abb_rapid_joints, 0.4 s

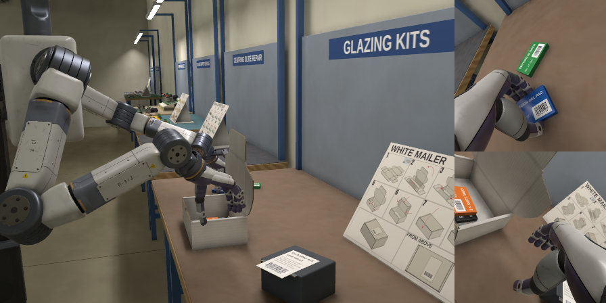R joints -27 24 36 130 53 -71 -20, 363 -401 143, 14 2 -99, 97 18 14, 73, tips 15 3 124, 21 91 125, 4 91 125, -13 91 122, -28 93 108. L joints 59 21 -83 58 29 -57 78, 698 178 15, 0 0 -100, -93 -36 -1, 53, tips 16 -15 124, 21 -82 126, 4 -83 125, -12 -84 121, -28 -78 109. Torso joints 846. Base. Camera -102 -1285 480, 48 86 -18, 87 -49 -3
T_ROB_R: MoveAbsJ [-27.4,24.5,36.5,129.5,53.2,-71.0,-19.6], vmax, fine, tool0;
T_ROB_R: g_MoveTo 72.8;
T_ROB_R: Set_thumb [14.9,3.1,124.4];
T_ROB_R: Set_index [20.8,90.8,125.1];
T_ROB_R: Set_middle [3.9,90.9,125.0];
T_ROB_R: Set_ring [-12.8,91.3,121.5];
T_ROB_R: Set_little [-27.7,92.9,107.9];
T_ROB_L: MoveAbsJ [59.1,20.9,-83.5,57.8,28.7,-57.1,77.9], vmax, fine, tool0;
T_ROB_L: g_MoveTo 52.7;
T_ROB_L: Set_thumb [15.8,-15.0,124.3];
T_ROB_L: Set_index [21.0,-82.3,125.6];
T_ROB_L: Set_middle [4.1,-83.0,125.2];
T_ROB_L: Set_ring [-12.2,-83.8,121.3];
T_ROB_L: Set_little [-27.8,-78.1,109.1];
Set_torso [846.0];
Set_base [0.0,0.0,0.0];

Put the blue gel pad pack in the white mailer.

T_ROB_R: MoveAbsJ [-27.5,24.3,36.5,129.5,53.2,-70.8,-19.8], vmax, fine, tool0;
T_ROB_R: g_MoveTo 73.2;
T_ROB_R: Set_thumb [14.9,2.9,124.3];
T_ROB_R: Set_index [20.8,90.6,125.0];
T_ROB_R: Set_middle [3.9,90.8,125.0];
T_ROB_R: Set_ring [-12.8,91.2,121.5];
T_ROB_R: Set_little [-27.7,93.0,108.0];
T_ROB_L: MoveAbsJ [62.4,24.7,-84.3,66.6,31.1,-62.2,78.1], vmax, fine, tool0;
T_ROB_L: g_MoveTo 37.9;
T_ROB_L: Set_thumb [16.0,-31.0,121.6];
T_ROB_L: Set_index [20.8,-72.7,124.8];
T_ROB_L: Set_middle [4.2,-78.7,124.7];
T_ROB_L: Set_ring [-12.0,-83.3,121.2];
T_ROB_L: Set_little [-27.8,-78.6,109.1];
Set_torso [847.3];
